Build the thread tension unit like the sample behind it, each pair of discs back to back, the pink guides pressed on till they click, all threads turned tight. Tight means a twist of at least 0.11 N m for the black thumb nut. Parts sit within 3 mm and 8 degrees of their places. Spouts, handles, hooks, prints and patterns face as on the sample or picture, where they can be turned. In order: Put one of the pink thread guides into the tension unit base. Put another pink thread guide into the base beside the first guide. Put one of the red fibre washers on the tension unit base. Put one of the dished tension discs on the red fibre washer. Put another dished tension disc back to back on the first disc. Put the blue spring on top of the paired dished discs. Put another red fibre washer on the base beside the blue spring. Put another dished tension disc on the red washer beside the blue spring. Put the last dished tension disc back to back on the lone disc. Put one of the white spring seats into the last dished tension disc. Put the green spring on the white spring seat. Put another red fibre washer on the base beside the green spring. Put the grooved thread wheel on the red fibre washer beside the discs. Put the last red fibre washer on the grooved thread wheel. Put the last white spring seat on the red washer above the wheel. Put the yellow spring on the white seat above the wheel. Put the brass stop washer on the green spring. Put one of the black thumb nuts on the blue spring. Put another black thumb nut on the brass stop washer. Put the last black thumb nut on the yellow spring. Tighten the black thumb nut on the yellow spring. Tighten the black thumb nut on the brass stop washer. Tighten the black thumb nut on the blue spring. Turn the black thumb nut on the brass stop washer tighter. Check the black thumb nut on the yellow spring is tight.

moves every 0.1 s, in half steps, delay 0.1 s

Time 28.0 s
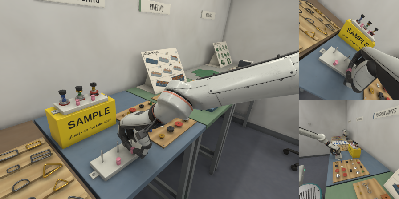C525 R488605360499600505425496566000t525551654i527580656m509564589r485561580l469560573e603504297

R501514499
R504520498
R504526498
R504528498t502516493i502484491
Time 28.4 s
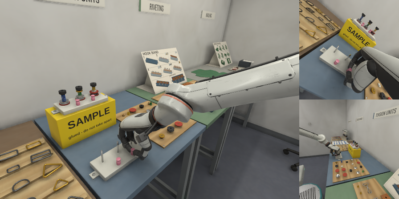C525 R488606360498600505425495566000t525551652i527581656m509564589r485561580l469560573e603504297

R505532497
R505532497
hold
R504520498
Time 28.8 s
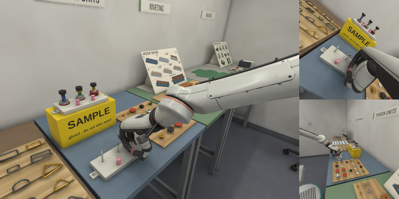C525 R488607359498600505425495566000t524551652i526581654m509564589r485561580l469560573e603504297

R503510500
R503502500
R500496500
R500496500500500500500
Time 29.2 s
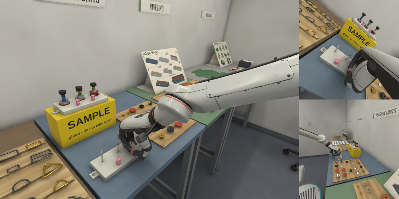C525 R488607359499600505425496566000t524551653i526581655m509564589r485561580l469560573e603504297

hold
hold
Rt502512495i502488495r500501499l500500499
Rt502508497i502491497m500500499
R503496500t502506498i501494498
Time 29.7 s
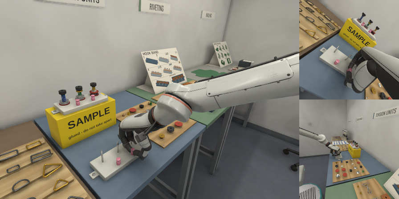C525 R488606359499600505425496566000t524551654i526580656m509564589r485561579l468560572e603504297

R503494500t502504498i501495498
R503494500t501503499i500496499
R500492500i500497499m500500501r500500501l501500501
Rt500502499m500499503r500499502l501499502
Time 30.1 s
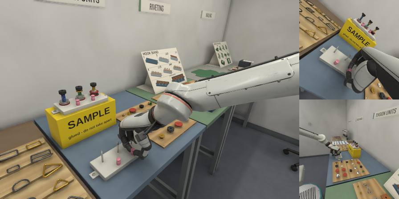C525 R488606359499600505425496566002t524550655i526581657m509564588r486561579l468560572e603504297

R503494500i500498499m500499505r500499504l502498503
R503494500t500502499m500499505r500498504l501498504
Rt500501499m500499505r500499504l501499504
Ri500498499m500500503l501500502
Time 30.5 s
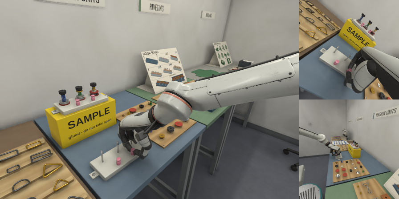C525 R488605359499600505425496566002t524549654i525582657m509563594r486559584l469557576e603504296

Ri500499500m500500499r500501499l500500499
Rt500499500i500501500m500500497r500501497l500501498
Ri500501500m500500497
Rt500498500i500502499l500500499
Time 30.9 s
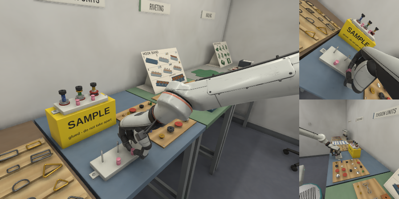C525 R488605359499600505425496566003t524548654i525583658m509562592r486560582l469558575e604504296

Rt500497500i500503499m500501500
Rt500494500i499507499m500500502r500499502l501499501
Rt500490500i499511499m500499507l500500504
Rt499486503i498514500m500500508r500499503l500500505
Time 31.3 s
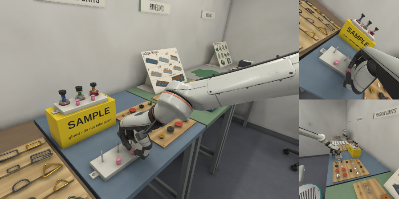C525 R488605359499600505425496566012t524543654i525590657m509562595r486559584l469557576e604504296

Rt500490500m500500509r500496505l500500505
Rt500495500m500500508r500496506
Rm500500507l501500502
Rm500501506r500500503l501500502
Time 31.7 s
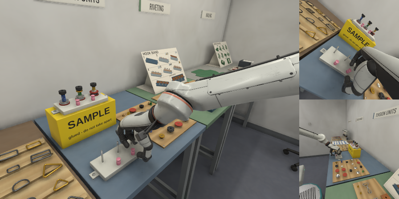C525 R488605359499600505425496566027t524533655i523600657m509561605r486555590l469557581e604504296

Rr500501502
R501496501r500501502l500499502
R501480501r500501502l500499501
R502460504m500500499r500501502
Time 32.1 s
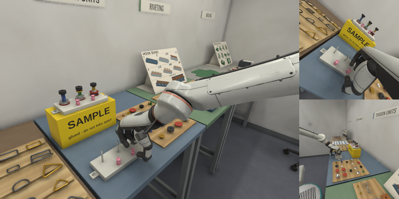C525 R488603359499600505425496566027t524533655i523600657m509562609r486556592l469557583e604504296

R502442513m500500498l501499501
R499438526499502501500m500499497
R495458557497506500500
R492484587499506499500
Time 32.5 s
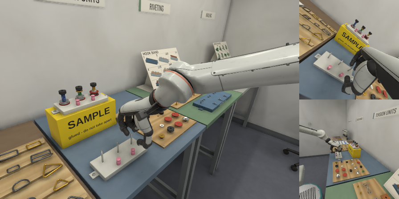C525 R487592366498600504427496568027t524533655i523600657m509562606r486557594l470556584e604504296

R493500604499508499500
R494502605500510500500
R493502607500510500500
R492502608500512500500
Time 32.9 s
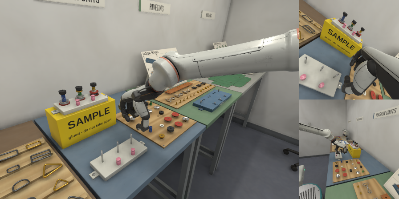C525 R485592389500600502431498572027t524533655i523600657m509562606r486557594l470556584e592506306

R491502605500512500500
R492502608500512500500
R491502605501512501500
R491502605501512501500
